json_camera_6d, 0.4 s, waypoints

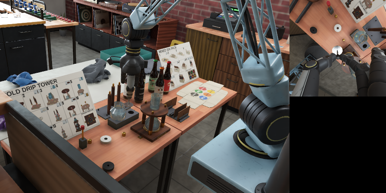R -67 -20 1099, -11 88 47, -6 -48 88, 7, tips 0 -16 175, 30 108 170, 0 14 178, -30 95 176. Base. Camera 772, 10 -88 -46
{"arm": {"position": [-0.067, -0.020, 1.099], "rotation": [-0.993, -0.067, -0.100, -0.056, -0.479, 0.876], "gripper": 0.007, "thumb": [0.000, -0.016, 0.175], "index": [0.030, 0.108, 0.170], "middle": [0.000, 0.014, 0.178], "ring": [-0.030, 0.095, 0.176]}, "base": [0.000, 0.000, 0.000]}

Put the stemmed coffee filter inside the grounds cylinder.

{"arm": {"position": [0.004, -0.084, 1.131], "rotation": [-0.994, -0.059, -0.096, -0.055, -0.487, 0.872], "gripper": 0.000, "thumb": [0.000, -0.008, 0.172], "index": [0.030, 0.108, 0.171], "middle": [0.000, 0.000, 0.172], "ring": [-0.030, 0.095, 0.176]}, "base": [0.000, 0.000, 0.000]}
